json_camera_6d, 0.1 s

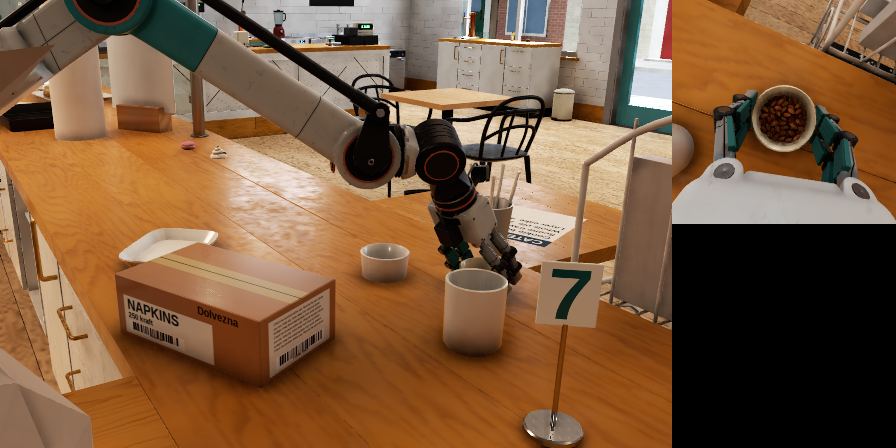R 241 77 1088, 40 71 59, 64 24 -73, 81. Camera 1362, 1 -95 -31
{"arm": {"position": [0.241, 0.077, 1.088], "rotation": [0.654, -0.665, 0.359, 0.644, 0.242, -0.726], "gripper": 0.081}}

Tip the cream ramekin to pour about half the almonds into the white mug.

{"arm": {"position": [0.241, 0.077, 1.088], "rotation": [0.653, -0.666, 0.361, 0.645, 0.239, -0.726], "gripper": 0.048}}
